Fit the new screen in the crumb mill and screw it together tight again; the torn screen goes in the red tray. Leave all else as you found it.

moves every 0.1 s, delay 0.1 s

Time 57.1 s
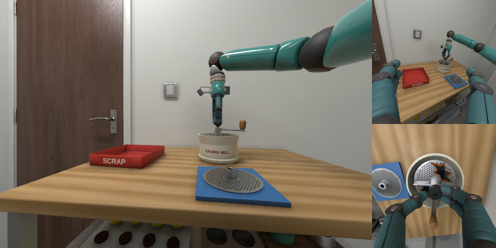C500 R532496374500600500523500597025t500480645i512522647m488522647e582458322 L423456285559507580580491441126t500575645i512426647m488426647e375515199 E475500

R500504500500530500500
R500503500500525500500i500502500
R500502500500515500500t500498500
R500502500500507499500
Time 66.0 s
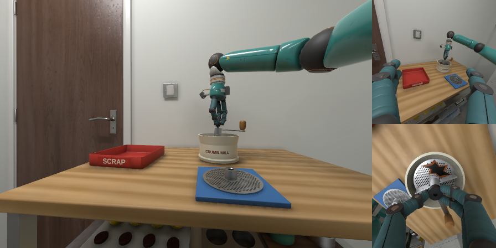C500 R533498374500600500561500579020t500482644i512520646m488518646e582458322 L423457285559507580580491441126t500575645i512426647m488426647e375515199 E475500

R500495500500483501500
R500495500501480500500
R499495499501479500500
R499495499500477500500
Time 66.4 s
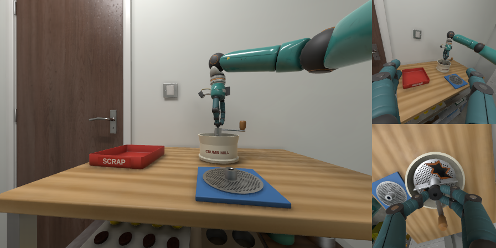C500 R533498374500600500542500591020t500482644i512520646m488518646e582458322 L423457285559507580580491441126t500575645i512426647m488426647e375515199 E475500

R499495500500476500500e500497498
R499495499500484501500e500495499
R499495499
hold
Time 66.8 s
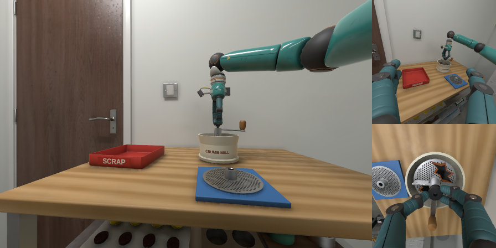C500 R533498374500600500516500599019t500482644i512520646m488518646e583458322 L423457285559507580580491441126t500575645i512426647m488426647e375515199 E475500

hold
hold
R499494499
hold
R499493499
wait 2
R499494499t500516493i500485495m500487495
R499495499t500506498i500495499m500495499
R499496499501501500500t500499500i500501500m500501500
R499498499500505500500t500498500i500502500m500502500
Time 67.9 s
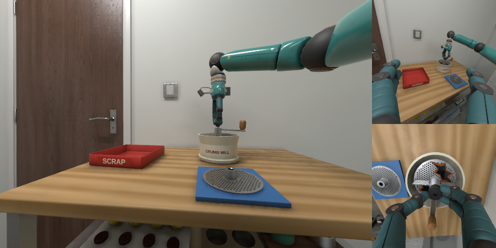C500 R533497374499600500516500599021t500482644i512520647m488519646e583457322 L423457285559507580580491441126t500575645i512426647m488426647e375515199 E475500

R499501499500517499500t500497499i500503499m500502499
R500504500500529499500t500497500m500502499
R500503500500530500500i500502500
R500503500500525500500
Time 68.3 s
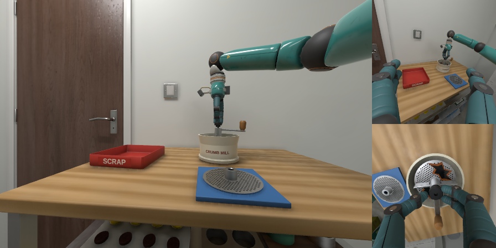C500 R532497374500600501539500592027t500479644i512523646m488523646e583457322 L423457285559507580580491441126t500575645i512426647m488426647e376515199 E475500

R500502500500516500500t500499500
R500502500t500498500
R501501500500502500500t500497501i500501500m500501501
Rt500497501
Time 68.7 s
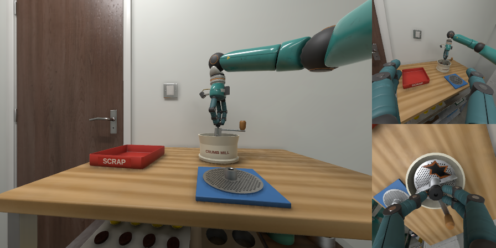C500 R532498374500600500561500580028t500478644i512524646m488523646e583458322 L423457285559507580580491441126t500575645i512426647m488426647e375515199 E475500

R500500500m500502501
Rt500498501
Rt500503501i500496500m500496500
Rt500507500i500493500m500493500
R500501500t500506498i500495499m500495499
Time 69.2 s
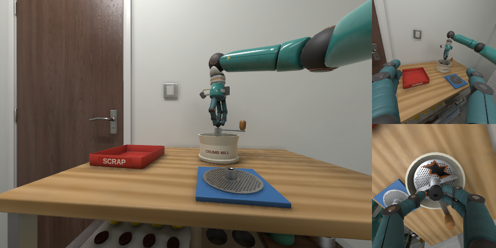C500 R532498374500600500561500579032t500475645i512524646m488524647e583458322 L423457285559507580580491441126t500575645i512426647m488426647e375515199 E475500

Rt500514494i500488496m500488496
Rt500521490i500482493m500482493
Rt500522490i500481493m500482493
Ri500481493m500481493
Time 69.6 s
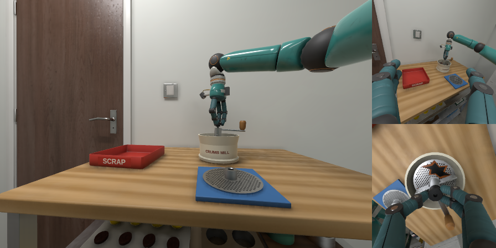C500 R532498374500600500561500579020t500482644i512520646m488519646e583458322 L423457285559507580580491441126t500575645i512426647m488426647e375515199 E475500

Rt500521490
hold
hold
R499498499
R499497499
R499496500
R499495500
R499495499500500500500
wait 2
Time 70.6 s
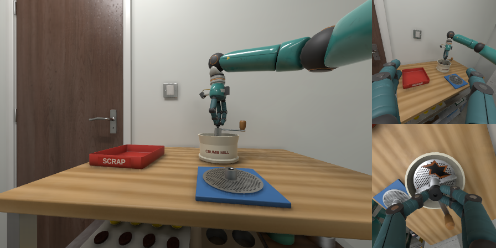C500 R532498374500600500561500579019t500483644i512519646m488519646e582458322 L423457285559507580580491441126t500575645i512426647m488426647e375515199 E475500

R500495499500491500500
R500495499500483500500
R500496499500480500500
R500498499500480500500
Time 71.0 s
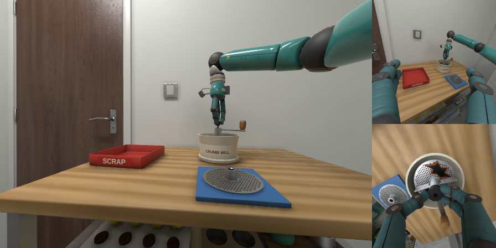C500 R532496374500600500548500588019t500483644i512519646m488519646e582458322 L423457285559507580580491441126t500575645i512426647m488426647e375515199 E475500

R500501500499477500500
R500501500499476500500
R500501499500485500500
R500501499500495500500
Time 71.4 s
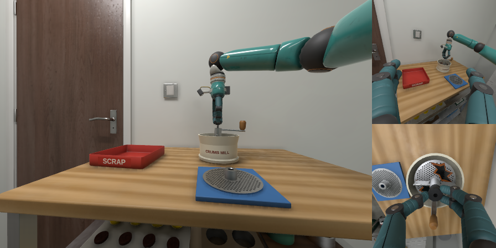C500 R533496374500600500517500599019t500483644i512519646m488519646e582458322 L423457285559507580580491441126t500575645i512426647m488426647e375515199 E475500

hold
hold
R500498500
R500495500
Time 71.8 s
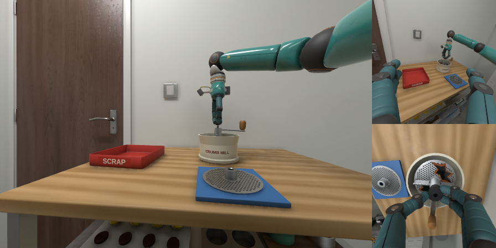C500 R533496374500600500516500599019t500483644i512519646m488519646e583458322 L423457285559507580580491441126t500575645i512426647m488426647e375515199 E475500

R499490499
R499488499
R500489500
R501491501
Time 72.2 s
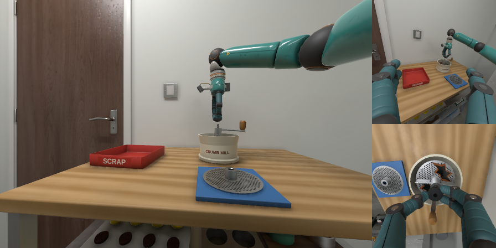C500 R532492373500600500516500599019t500483644i512519646m488519646e582457322 L423457285559507580580491441126t500575645i512426647m488426647e375515199 E475500

hold
R500499500
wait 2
R495497499500498500500
R487496498500495500500
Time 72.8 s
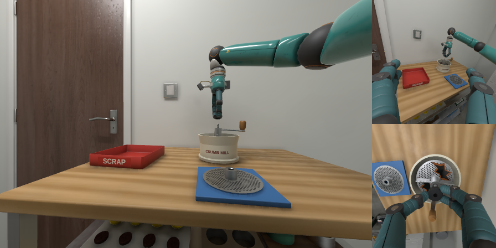C500 R533491374500600500516500599019t500483644i512519646m488519646e581456322 L423457285559507580580491441126t500575645i512426647m488426647e375515199 E475500

R474503497500489500500
R464514496500485500500
R457522496500482500500e475506508
R456526496500482500500
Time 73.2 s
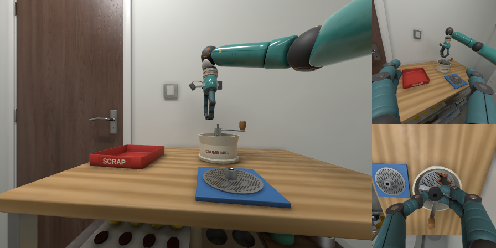C500 R522493372500600500501500600019t500483644i512519646m488519646e574457325 L423457285559507580580491441126t500575645i512426647m488426647e375515199 E475500

R456530495500482500500
R459534495500483500500
R463539495500485500500
R468543496500487501500
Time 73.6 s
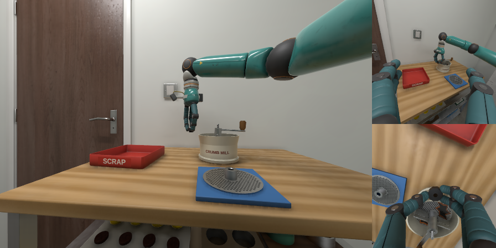C500 R504505371501600500475500597019t500483644i512519646m488519646e562462328 L423457285559507580580491441126t500575645i512426647m488426647e375515199 E475500

R478544498500491501500
R487542499500494501500
R494533499
R498523499
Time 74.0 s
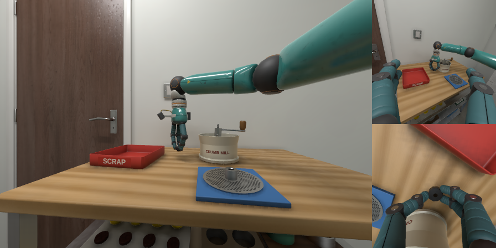C500 R494524370500600500461500592019t500483644i512519646m488519646e555471329 L423457285559507580580491441126t500575645i512426647m488426647e375515199 E475500

R500513500t500520491i500480492m500481492
R500509500
R500504500
hold
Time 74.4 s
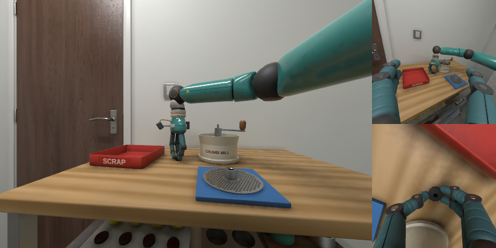C500 R493531370500600500460500592019t500482644i512519646m488518646e555474329 L423457285559507580580491441126t500575645i512426647m488426647e375515199 E475500

hold
Rt500511496i500490497m500490497
R500501500500499500500t500501500i500500501m500500501
R500500500t500499500i500501500m500501500
R500499500500500499500t500498500i500503500m500503500
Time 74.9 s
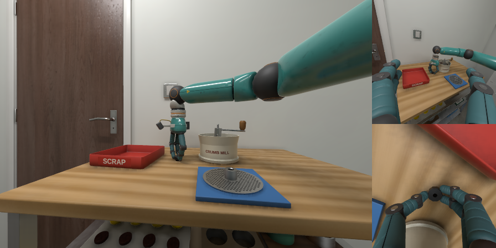C500 R493531370499600500460500591022t500481644i512520646m488519646e556474329 L423457285559507580580491441126t500575645i512426647m488426647e375515199 E475500

Rt500497499i500503499m500504499
R500498500500500500500t500494500i500506500m500506500
R500494500t500494501m500506501
R500487500t500495501m500504501
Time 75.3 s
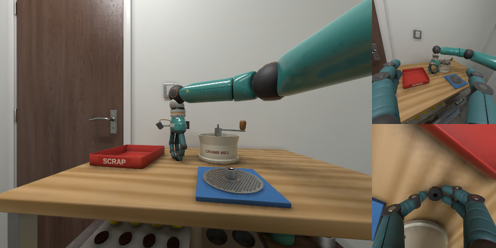C500 R493530370500600500460500591031t500476644i512524646m488524646e555474329 L423457285559507580580491441126t500575645i512426647m488426647e375515199 E475500

R501473500t500497501
R503460501500501500500m500501500
R510451502500503500500
R517449502500505500500t500499500
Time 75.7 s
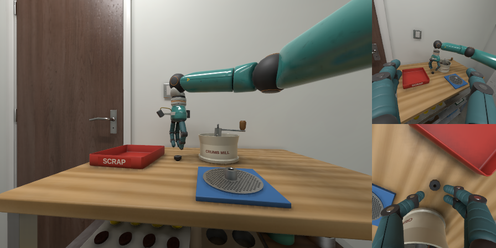C500 R494517370500600500461500592037t500472645i512526646m488527647e555469329 L423457285559507580580491441126t500575645i512426647m488426647e375515199 E475500

R528453503500508499500i500501501
R537459504499512499500
R546470505500514500500
R551479506500515500500
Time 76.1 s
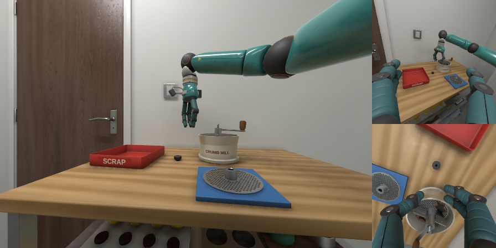C500 R507498371500600500474500597039t500472645i512528647m488527647e562460327 L423457285559507580580491441126t500575645i512426647m488426647e376515199 E475500

R552485506500516500500
R549488505500516500500
R537492504500511499500
R523495503499507499500e512494494
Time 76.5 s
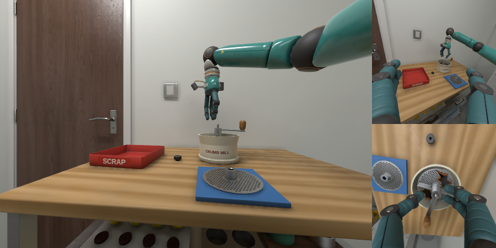C500 R529491373500600500497500600039t500471645i512528647m488527647e578457324 L423457285559507580580491441126t500575645i512426647m488426647e375515199 E475500

R510500502
R503503500500501500500
R500505500
hold
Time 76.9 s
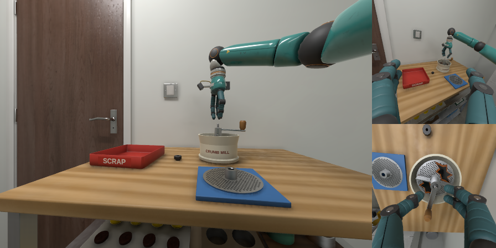C500 R533491373500600500501500600039t500471645i512528647m488527647e581455322 L423457285559507580580491441126t500575645i512426647m488426647e375515199 E475500

hold
hold
R499506500500501500500
R499512501
R500520501500501500500
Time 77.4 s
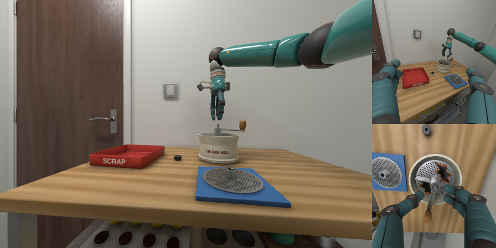C500 R533493374500600500501500600039t500471645i512528647m488527647e581456322 L423457285559507580580491441126t500575645i512426647m488426647e375515199 E475500

R500523501
R500521500
R500516500
R500511500
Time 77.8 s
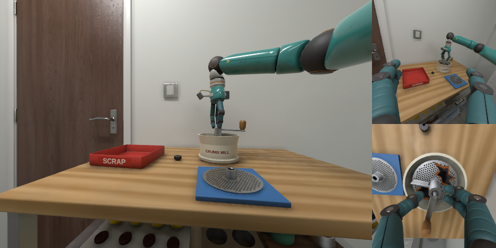C500 R532502374500600500502500600039t500471645i512528647m488527647e583459322 L423457285559507580580491441126t500575645i512426647m488426647e375515199 E475500

R500508500
hold
hold
hold
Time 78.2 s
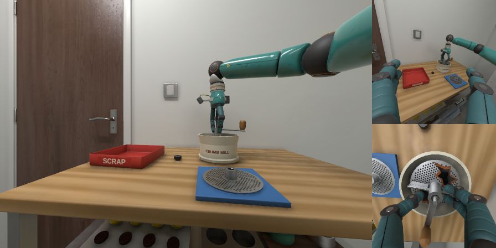C500 R533505374500600500502500600039t500471645i512528647m488527647e584461322 L423457285559507580580491441126t500575645i512426647m488426647e375515199 E475500

Rt500508500i500491500m500492500
Rt500511500i500487500m500488500
Rt500511500m500489500
Rt500508498i500493498m500493498
Rt500517492i500486494m500486494
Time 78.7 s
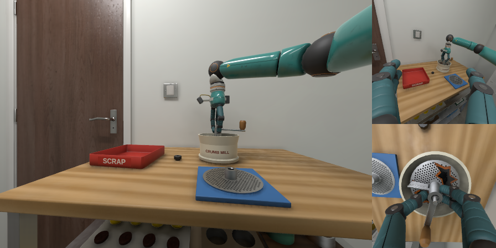C500 R533505374500600500502500600021t500480645i512518647m488519647e584461322 L423457285559507580580491441126t500575645i512426647m488426647e375515199 E475500

Rt500528484i500478489m500477489
R500498500t500526485i500479490m500478490
R500493500t500522489i500482492m500480492
R500485500t500521490i500482493
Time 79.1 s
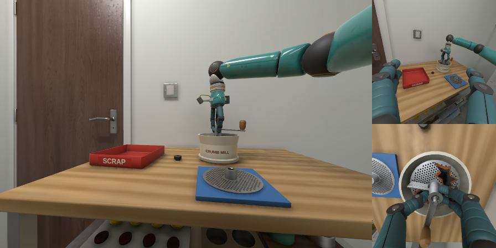C500 R532505374500600500502500600017t500483644i512516646m488518646e584461322 L423457285559507580580491441126t500575645i512426647m488426647e375515199 E475500

R500475500t500522490
R499467500t500524489i500480492m500478491
R499463500t500527486i500478490m500476489
R500466500t500524488i500480492m500478491
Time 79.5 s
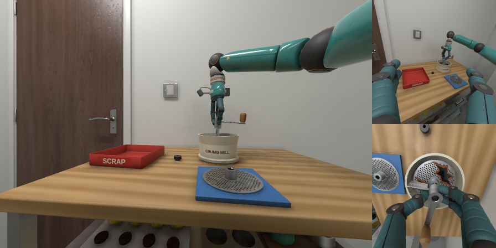C500 R532496374500600500502500600017t500483644i512516646m488518646e582457322 L423456285559507580580491441126t500575645i512426647m488426647e375515199 E475500

R500475500t500527486i500478490m500476489e492485499
R500486500t500530484i500476489m500474488
Rt500531482i500475488m500472487
hold
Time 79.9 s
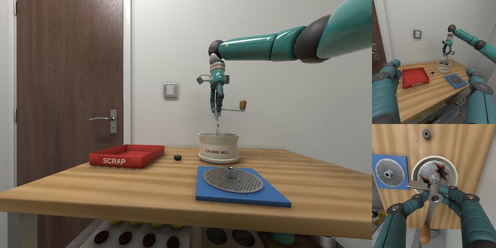C500 R532484374500600500502500600017t500483644i512516646m488518646e579452322 L423456285559507580580491441126t500575645i512426647m488426647e375515199 E475500

Rt500530483
hold
R503497498501501500500
R507494496502502501500
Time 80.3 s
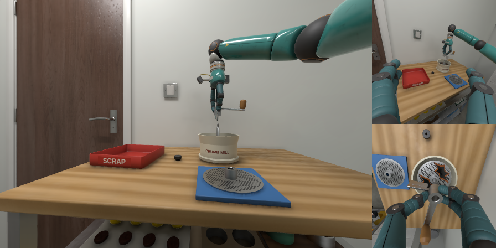C500 R532484374500600500502500600016t500483644i512516646m488518646e579452322 L423456285559507580580491441126t500575645i512426647m488426647e375515199 E475500

R518496492503505504500
R531505486505507508500
R541515481507509510500
R544521479507510511500
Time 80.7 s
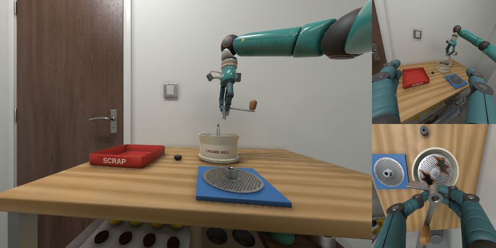C500 R542485370492599507511494599016t500483644i512516646m488518646e591452317 L423456285559507580580491441126t500575645i512426647m488426647e375515199 E475500

R541527480506509510500
R535534482505508509500
R528540486503507508500
R521545490502505506500
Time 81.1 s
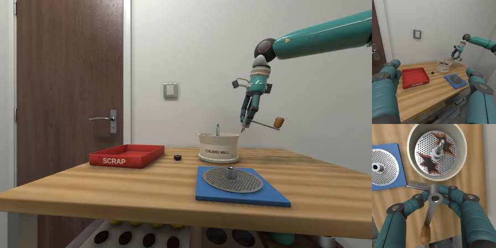C500 R558498362480596518525487596016t500483644i512516646m488518646e615453297 L423456285559507580580491441126t500575645i512426647m488426647e375515199 E475500

R514546494502503504500
R508544496
R504537498500501501500
R501526499
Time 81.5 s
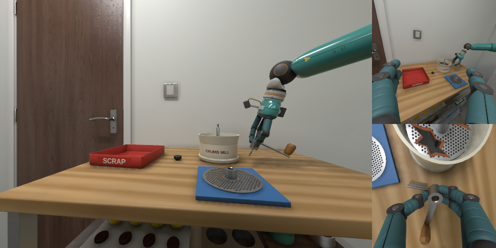C500 R563517359476595521530487595016t500483644i512516646m488518646e621451288 L423456285559507580580491441126t500575645i512426647m488426647e375515199 E475500

R501516500
R500509500
R500505500
hold
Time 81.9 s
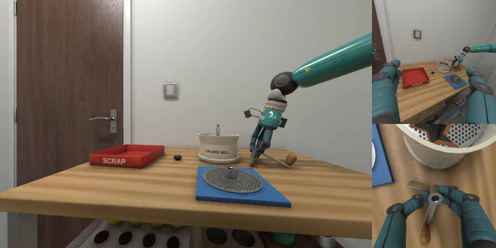C500 R564524360476595521530487594016t500483644i512516646m488518646e620452289 L423456285559507580580491441126t500575645i512426647m488426647e375515199 E475500

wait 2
R500501500500499500500t500516493i500487495m500485494
R500500500t500501500i500499500m500499500
R500500500500500500500t500499500i500501500m500501500
R500499500t500498500i500502500m500503500
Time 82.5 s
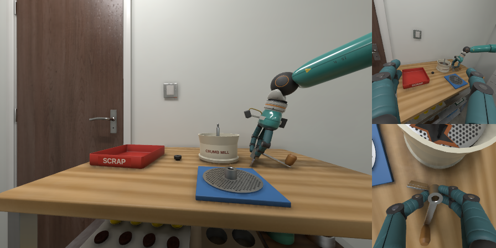C500 R564524360475595521529486595018t500482644i512517646m488518646e621452289 L423456285559507580580491441126t500575645i512426647m488426647e375515199 E475500

R501495499t500497500i500503500m500503500
R502489498t500492500i500508500m500507500
R504477496500501500500t500491501i500509500
R504468496500504500500t500494501i500507500
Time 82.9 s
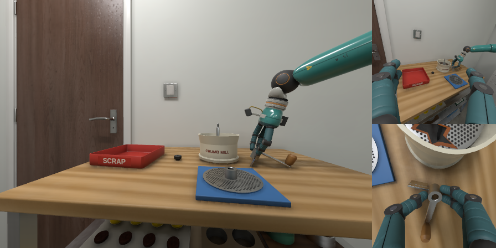C500 R564522359475595521530486594027t500478645i512521646m488523647e621452287 L423456285559507580580491441126t500575645i512426647m488426647e375515199 E475500

R493461501500513501500
R480458507499522502500
R469462513499529503500
R464467517500533504500
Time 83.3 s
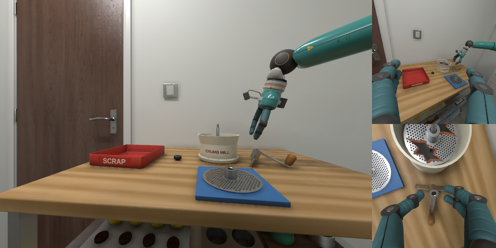C500 R561506359478594525547487587038t500472645i512527646m488527647e621450287 L423456285559507580580491441126t500575645i512426647m488426647e375515200 E475500

R461471519500535505500e474507538
R459474520501536506500e469503538
R458477520503536507500e465503537
R461483519503534508500e465502532
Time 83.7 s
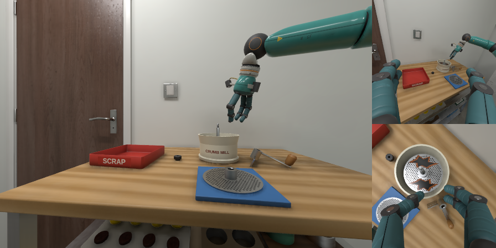C500 R545493367486593534584493554038t500472645i512528646m488527647e610453302 L423456285559507580580491441126t500575645i512426647m488426647e375515199 E475500

R472493514502525506500e474503522
R483501508502515504500
R493506503501507502500
R499506500
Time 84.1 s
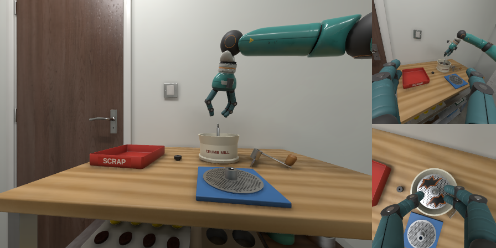C500 R533489374493591541598499519038t500472645i512528646m488527647e599455313 L423457285559507580580491441126t500575645i512426647m488426647e376515199 E475500

R500504500
R500502500
R500501500
hold
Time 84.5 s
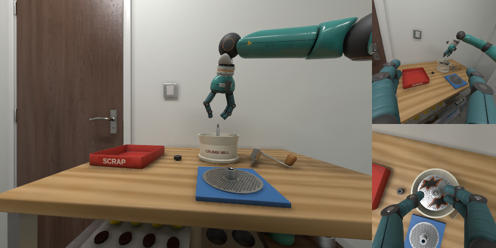C500 R532491374493591541599500517038t500472645i512528646m488527647e598455313 L423457285559507580580491441126t500575645i512426647m488426647e375515199 E475500

hold
hold
R501508500
R502518501
R502531501
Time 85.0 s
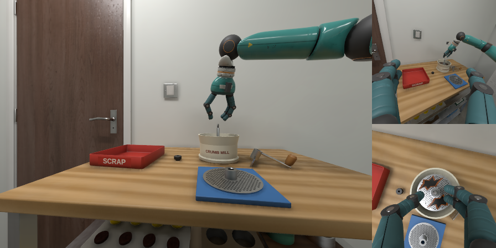C500 R533493374493591541599500517038t500472645i512528646m488527647e599455313 L423457285559507580580491441126t500575645i512426647m488426647e375515199 E475500

R501541500
R500539499
R500529499
R500518500
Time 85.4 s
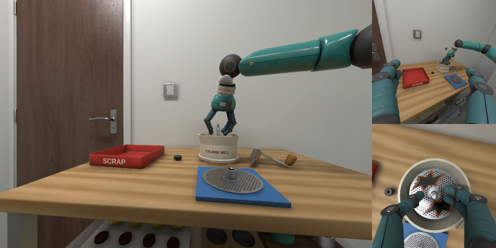C500 R533508374493591542599499517038t500472645i512528646m488527647e601460313 L423457285559507580580491441126t500575645i512426647m488426647e375515199 E475500

R500511500
R500505500
hold
hold
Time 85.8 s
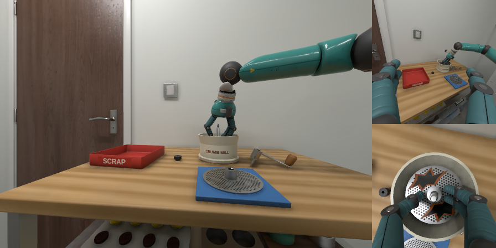C500 R533513374493591542599499517038t500472645i512528646m488527647e601461313 L423457285559507580580491441126t500575645i512426647m488426647e375515199 E475500

Rt500504500i500496500m500496500
Rt500512500i500489500m500488500
R500500500t500512500i500489500m500488500
Rt500502499i500499500m500498499
Rt500507497i500496499m500495498
Rt500515493i500491496m500489495
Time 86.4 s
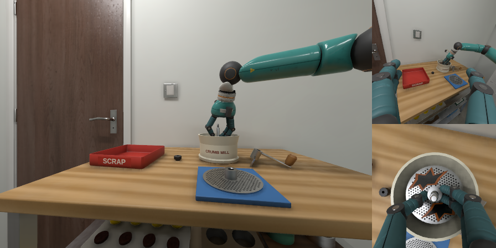C500 R533512374493591542599499517023t500480646i512520647m488520647e601461313 L423457285559507580580491441126t500575645i512426647m488426647e375515199 E475500

Rt500517493i500488495m500487495
R500497500t500517493i500487496m500485495
R500492500t500513496i500491498m500489497
R500486500
